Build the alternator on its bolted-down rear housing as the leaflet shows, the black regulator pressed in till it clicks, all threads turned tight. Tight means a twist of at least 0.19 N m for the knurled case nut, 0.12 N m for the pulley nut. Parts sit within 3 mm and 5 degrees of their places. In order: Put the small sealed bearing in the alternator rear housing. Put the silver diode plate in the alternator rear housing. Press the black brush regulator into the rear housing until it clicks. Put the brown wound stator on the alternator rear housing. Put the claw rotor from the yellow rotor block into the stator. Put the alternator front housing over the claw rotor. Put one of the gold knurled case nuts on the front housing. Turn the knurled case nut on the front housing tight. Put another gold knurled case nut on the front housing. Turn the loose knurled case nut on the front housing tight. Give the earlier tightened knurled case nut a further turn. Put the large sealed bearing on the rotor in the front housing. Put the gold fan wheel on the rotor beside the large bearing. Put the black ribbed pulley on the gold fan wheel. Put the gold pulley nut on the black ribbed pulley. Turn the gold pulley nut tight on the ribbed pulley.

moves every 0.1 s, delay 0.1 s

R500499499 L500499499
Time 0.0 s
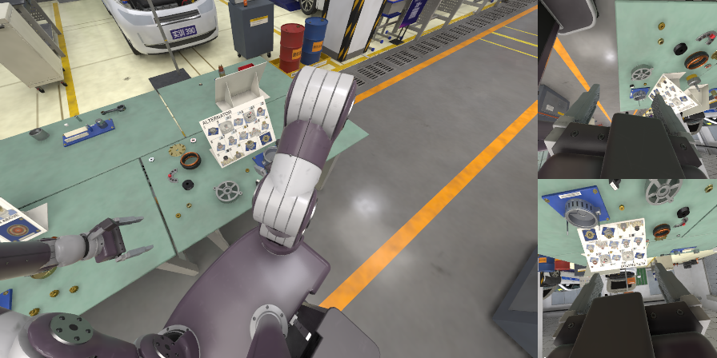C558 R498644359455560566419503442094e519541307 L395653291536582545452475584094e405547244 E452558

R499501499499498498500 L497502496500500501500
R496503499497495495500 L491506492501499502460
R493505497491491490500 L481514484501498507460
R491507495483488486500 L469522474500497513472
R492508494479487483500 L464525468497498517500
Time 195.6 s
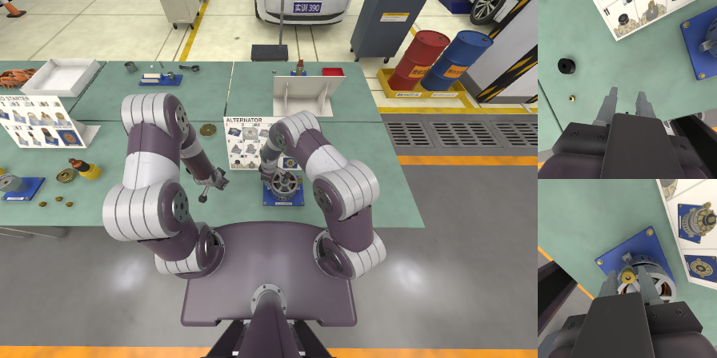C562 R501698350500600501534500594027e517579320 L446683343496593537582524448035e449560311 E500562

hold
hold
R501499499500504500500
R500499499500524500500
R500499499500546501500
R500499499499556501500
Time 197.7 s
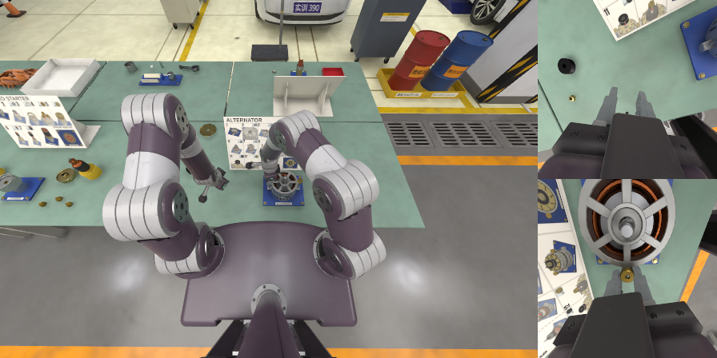C562 R501698350500600500517500401027e517579320 L446683343496593537582524448035e449560311 E500562

hold
hold
R501499499501487500500
R501499499501466500500
R500499499500452499500
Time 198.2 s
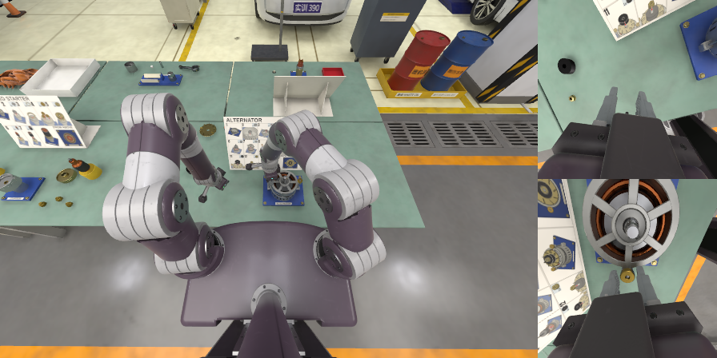C562 R501698350500600501539501408033e517579320 L446683343496593537582524448035e449560311 E500562

R500499500500446499500
R501499499501446499500
R501499499501447500500
R501499499500446500500
R501500499500446499500
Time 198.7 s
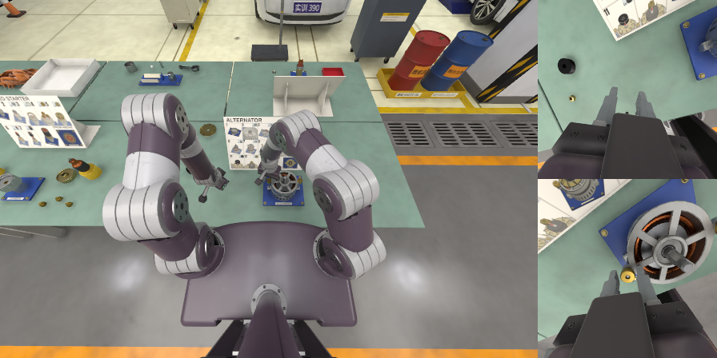C562 R501698350499600500599501485033e517579320 L446683343496593537582524448035e449560311 E500562

R501500499501458499500
R500499499501481500500
R500499499500496500500
hold
hold
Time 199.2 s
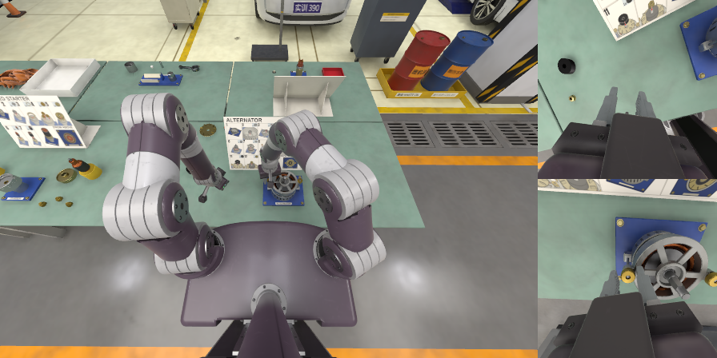C562 R501698350500600500597500523033e517579320 L446683343496593537582524448035e449560311 E500562

R501499499500500500500
R501499499500500500467
hold
hold
hold
R500499499500512500500
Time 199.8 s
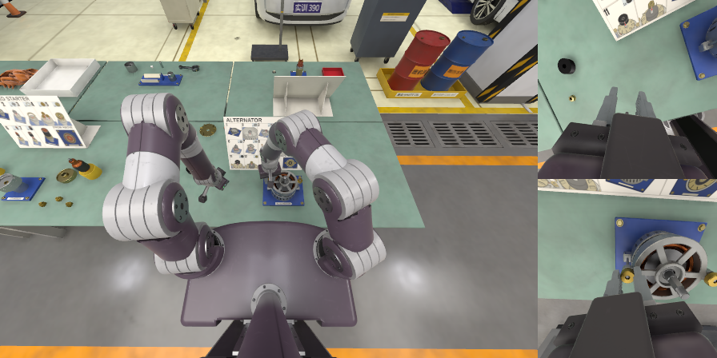C562 R501698350500600500597500523024e517579320 L446683343496593537582524448035e449560311 E500562

R500499499500533501500
R500499499500549501500
R500499499500554501500
R500499499500553501500
R500499499500553502500
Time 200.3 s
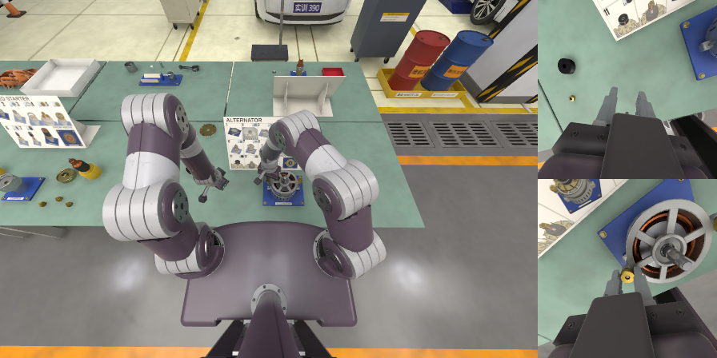C562 R501698350500600501583500444025e517579320 L446683343496593537582524448035e449560311 E500562

R500499499500542501500
R500499499500520501500
R500499499500506501500
hold
hold
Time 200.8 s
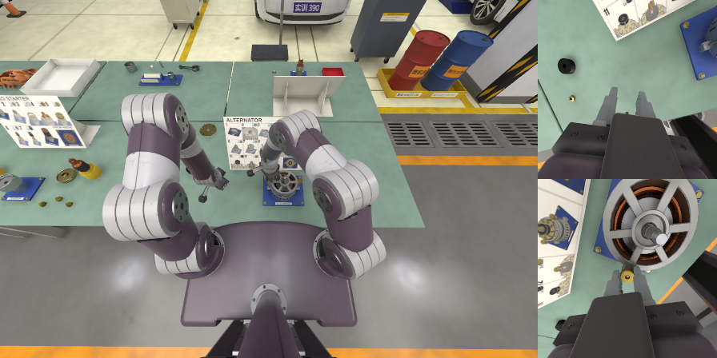C562 R501698350500600500557500418024e517579320 L446683343496593537582524448035e449560311 E500562

R501499499500501500512
hold
hold
hold
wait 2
R501492499 L495501502500497500500
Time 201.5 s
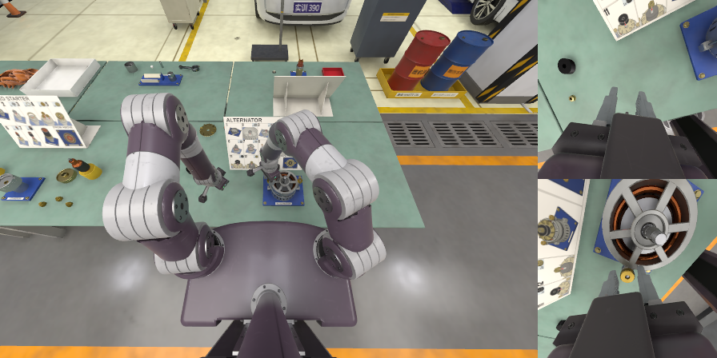C562 R501698350500600500556500417036e517579320 L446683343496593537582524448035e449560311 E500562

R501485499 L486503507500494500521
R503483499 L474507513500490499500
R508483497502499500500 L462510517501485498500
R518478495507498502500 L453511521503481498500
R528473493511496504500 L450512523504480499500
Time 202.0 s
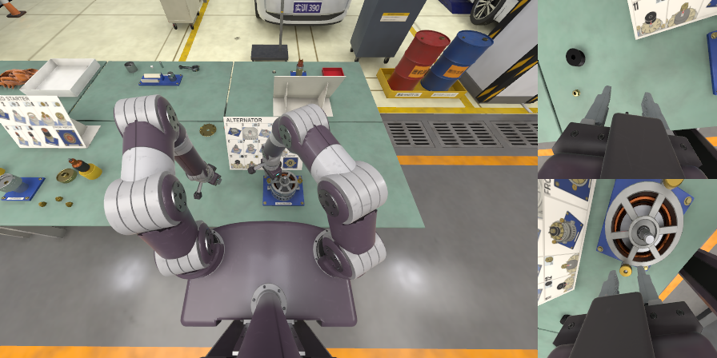C562 R505689349498600505557505418036e521570316 L429688351491592537592522469056e439566315 E500562

R532473491515495504500 L456510519504483500500
R532475491517494503500 L463507516503486500500
R532476490516493503500 L464507516503486499500
R539475486512493499500 L458509520504485499500
R547475483508493495500 L452511523505485500500
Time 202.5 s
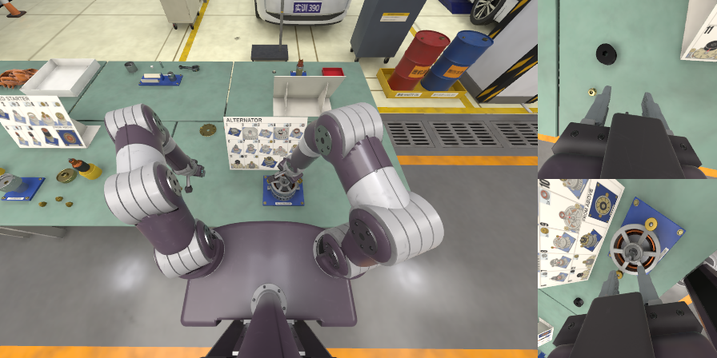C562 R523675344490594532565530430036e537558296 L406693363482591538598520498056e426575319 E500562

R553476484504495492500 L451511522505486500500
R556478486502498491500 L456510520503488500500
R553479487500501492500 L468507514502492500500
R548479487500503493500 L481503507501495500500
R536483489500504495500 L491500502
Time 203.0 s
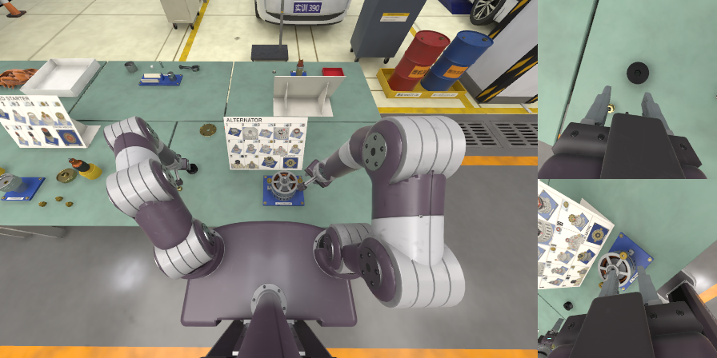C562 R547664337499593536571526435036e547549285 L387699371476589539597519516056e418585321 E500562

R522488492
R512493496499502498500
hold
R502499500
hold
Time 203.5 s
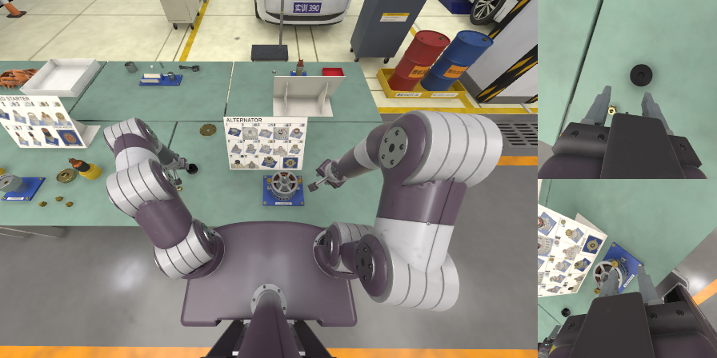C562 R555660334503593535570523432036e550545282 L385699372476589538597519517056e417586321 E500562

B501500499
B506503493
B516509482
B527515470
L498503504500500500500 B538520459
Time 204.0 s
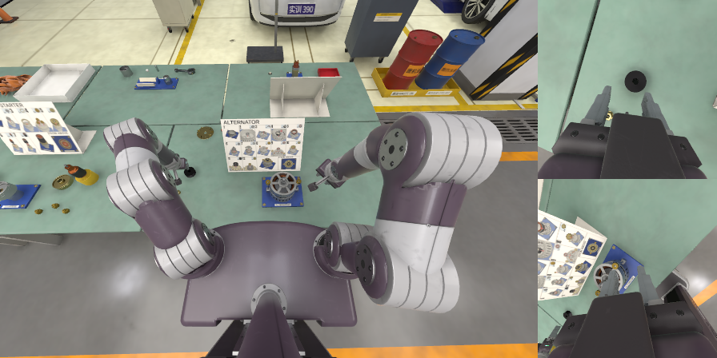C562 R555660335503593536569524432036e549545284 L384698373475589539597519517056e416586324 E500562

B546523450
B552526443
B555527439
B556527439
B553526442
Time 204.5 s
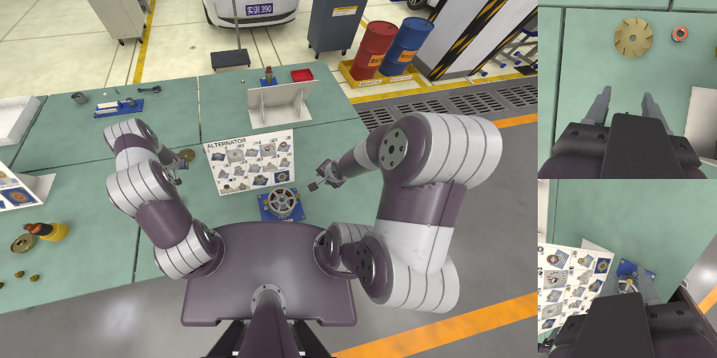C562 R555660334504593535570523432036e550545282 L385699372476589539597519517056e417586321 E500562

B548524447
B541521455
B533517464
B522511476
B510505488
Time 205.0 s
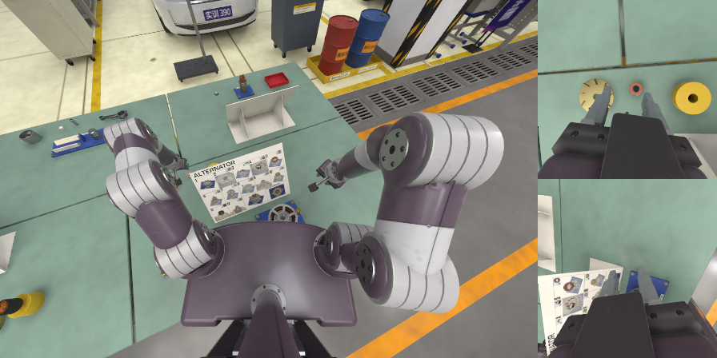C562 R556660333504594535570523432036e551544279 L386699371476589539597519517056e418585319 E500562

hold
hold
hold
hold
hold
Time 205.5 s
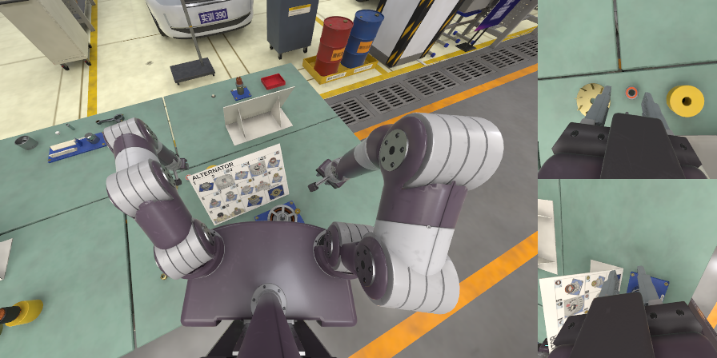C562 R555660335504593536569523432036e550545282 L385699372475589539597519517056e417586322 E500562

hold
hold
hold
L500504498496500498500
L498510498492500495500
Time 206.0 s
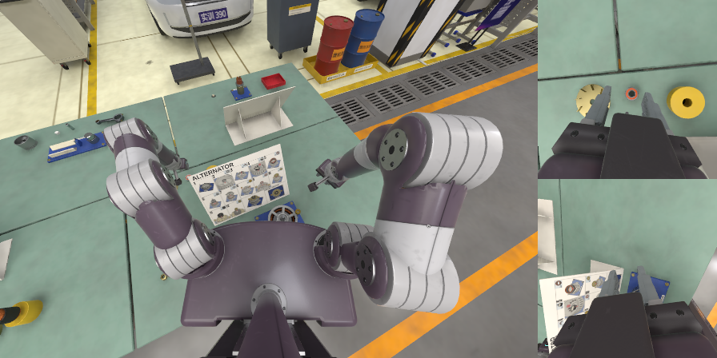C562 R555660335504593535569523432036e550545282 L385699372477590537597518517056e416587322 E500562

L497514497488499492500
L497515495485499491500
L497515494484499491500
L498514494486499491500
L500514494487500491500
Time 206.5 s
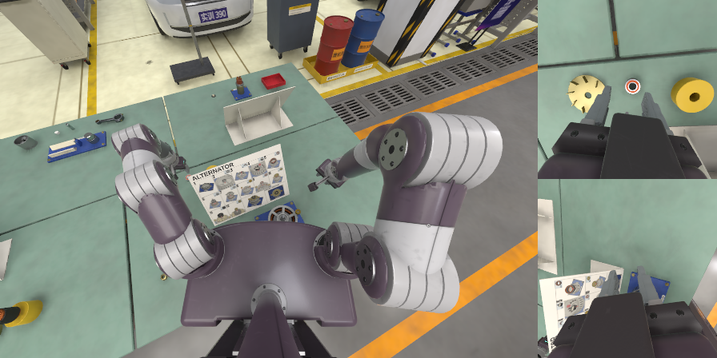C562 R555660334504593535570523432036e550545281 L383708370492599512599506515056e412597326 E500562

L501514495488500492500
L501514497492500495500
L501513499
L501508499
hold
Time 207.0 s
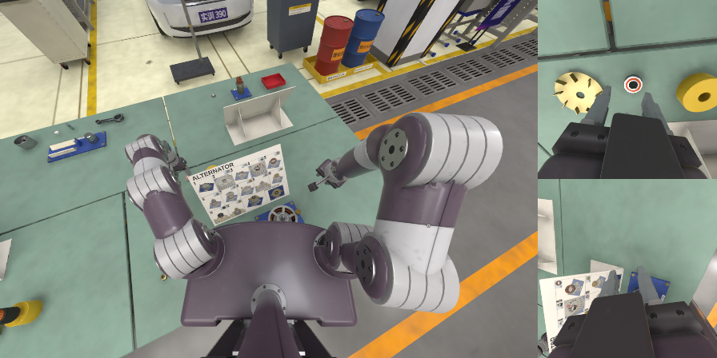C562 R555660334504593535570523432036e550545281 L383716368501600499599500515056e411609327 E500562

hold
hold
hold
L503503501
L506508503
L507514504501500501500
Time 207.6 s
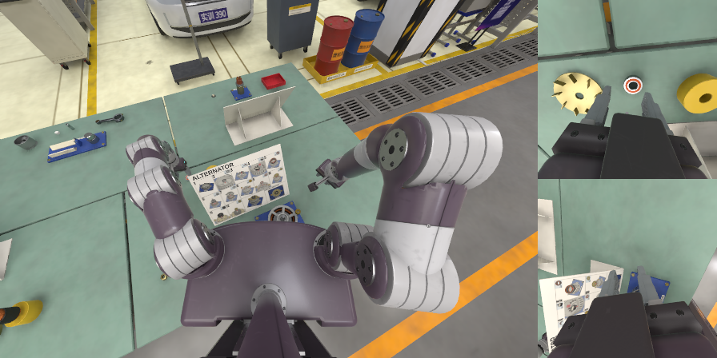C562 R555660334504593535569523432036e550545281 L384717369500600500599500515056e411611328 E500562

L507517503
L504515501
L502509500
L501504499
hold
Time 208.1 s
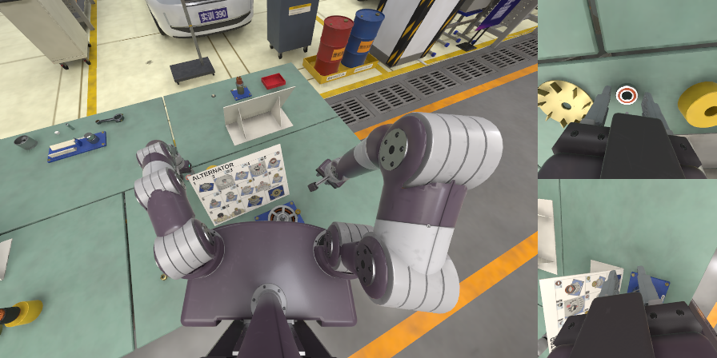C562 R555660334504593535569523432036e550545281 L386724370500600500599500515056e413618328 E500562

hold
L500498499500500500460
L500498499500500500460
L501499500500500500460
L501499500500500500490
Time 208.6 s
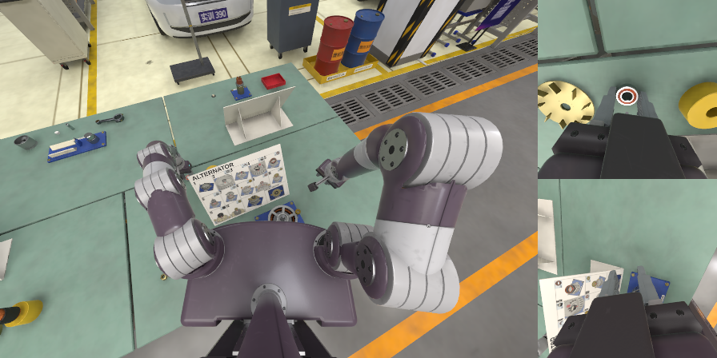C562 R555660334504593535569523432036e550545281 L386724370500600500599500515038e413618328 E500562

L501499499500500500490
L501499499500500500490
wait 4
L500493499
L501487500
L501480505502501501500
L503475512505502503500
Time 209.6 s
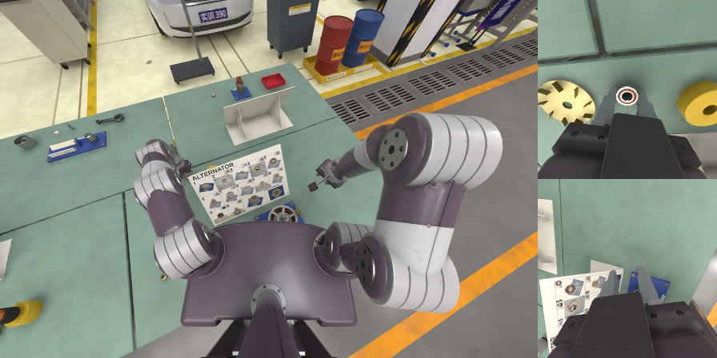C562 R555660334504593535569523432036e550545281 L386721371499600501599500515038e413613329 E500562

L508465520513503507500
L514455525521504512500
L522448524525505513500
L529447520524507511500
L533449514515507506500
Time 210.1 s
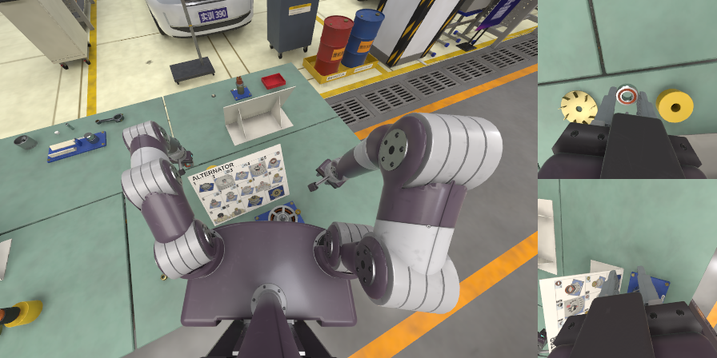C562 R555660334504594535569523432036e550545281 L393699383483592534598515510038e423586326 E500562

L537453509506507502500e527463488
L541455506501507500500e528466485
L544457502499507499500e528467485
L547458497498508499500e527466485
L549461493498508499500e526468483
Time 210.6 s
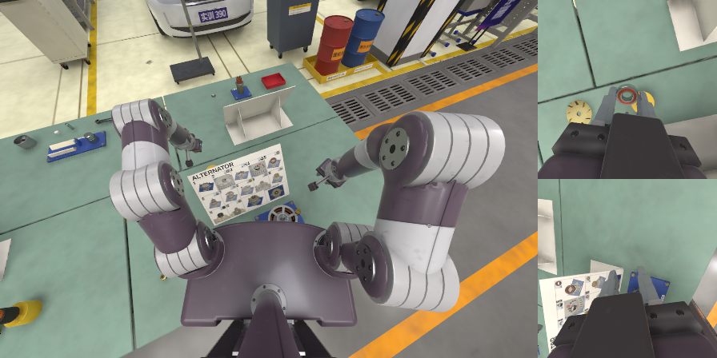C562 R555660334504594535569523432036e550544281 L411676386485588545598517499038e434570320 E500562

L550464490498509499500e525470481
L550466486498509498500e524473478
L550469482498510498500e522475476
L551471479498510499500e521477475
L552475476498511499500e520479474
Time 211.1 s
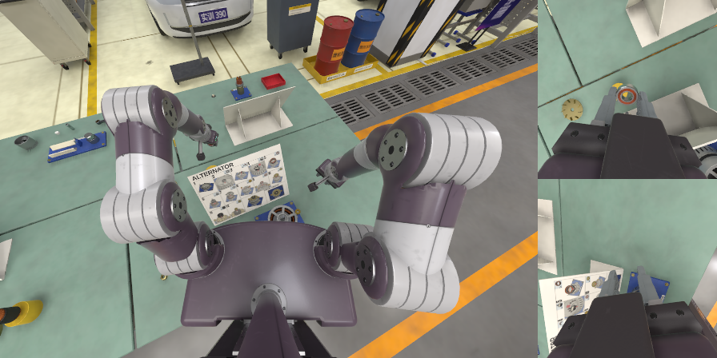C562 R555660334504594535569523432036e550545281 L440656379494589545597516481038e450551305 E500562

L552479472497512498500e518482474
L551485469497512498500
L551491467497513499500
L550500465497514499500
L549509464497515499500
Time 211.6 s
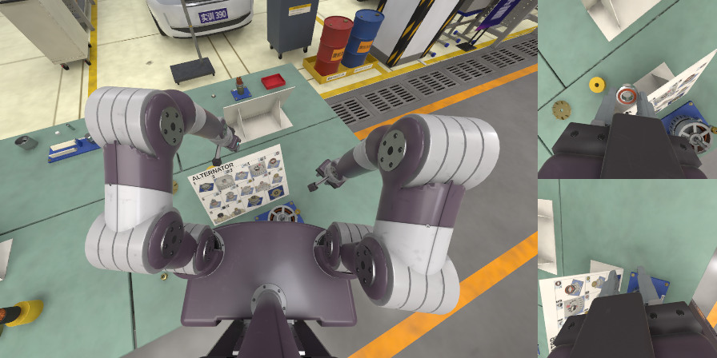C562 R555661335504594535569523432036e549545282 L467648363505591542590514459038e458544291 E500562

L548520466498515499500
L545528470498515499500
L541533475498513499500
L536533480499511500500
L527525485500508500500
